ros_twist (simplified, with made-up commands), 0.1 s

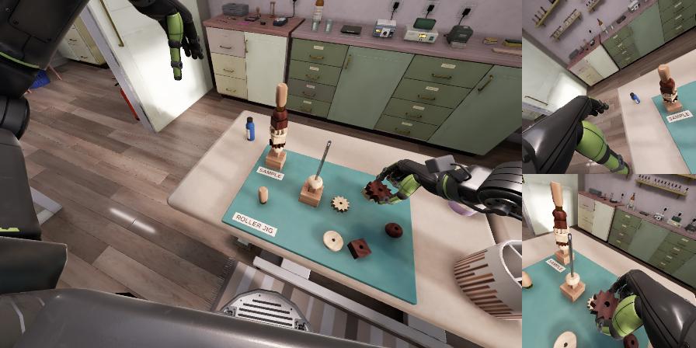R 416 -247 229, 2 37 -93, 100 -4 0, 29, tips 15 16 124, 14 75 125, 6 45 63, -10 43 56, -22 41 51. L 533 246 456, 0 0 -100, -100 0 0, 96, tips 15 12 123, 21 -106 124, 4 -106 125, -13 -107 122, -28 -104 102. Camera 98 11 630, 62 10 -77, 16 -99 0

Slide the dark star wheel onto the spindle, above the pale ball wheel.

right_twist: {linear: {x: 0.139, y: 0.119, z: 0.130}, angular: {x: 0.01, y: -0.04, z: 0.08}}
right_gripper: {position: 0.013}
right_thumb: {thumb_x: 0.000, thumb_y: 0.000, thumb_z: 0.000}
right_index: {index_x: 0.000, index_y: 0.000, index_z: 0.000}
right_middle: {middle_x: 0.000, middle_y: 0.000, middle_z: 0.000}
right_ring: {ring_x: 0.000, ring_y: 0.000, ring_z: 0.000}
right_little: {little_x: 0.000, little_y: 0.000, little_z: 0.000}
left_twist: {linear: {x: 0.000, y: 0.000, z: 0.000}, angular: {x: 0.00, y: 0.00, z: 0.00}}
left_gripper: {position: 0.096}
left_thumb: {thumb_x: 0.000, thumb_y: 0.000, thumb_z: 0.000}
left_index: {index_x: 0.000, index_y: 0.000, index_z: 0.000}
left_middle: {middle_x: 0.000, middle_y: 0.000, middle_z: 0.000}
left_ring: {ring_x: 0.000, ring_y: 0.000, ring_z: 0.000}
left_little: {little_x: 0.000, little_y: 0.000, little_z: 0.000}
